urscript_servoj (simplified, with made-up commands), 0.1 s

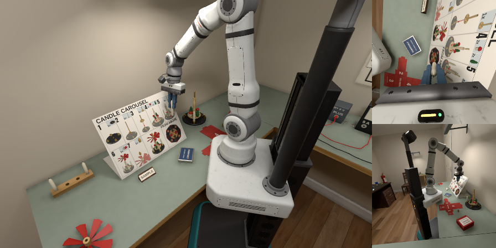R joints 35 7 127 13 50 -115, 386 -179 234, 6 17 -98, 94 -33 0, 12. Torso joints 519. Base. Camera 156 649 725, 15 -80 -58, -98 -18 -1
servoj([0.6086, 0.1235, 2.2095, 0.2329, 0.8732, -2.0010])
rq_move(228)
set_torso([0.519])
set_base([0.000, 0.000, 0.0000])

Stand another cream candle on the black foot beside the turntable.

servoj([0.7803, 0.1563, 2.1894, 0.2020, 0.8832, -2.1343])
rq_move(233)
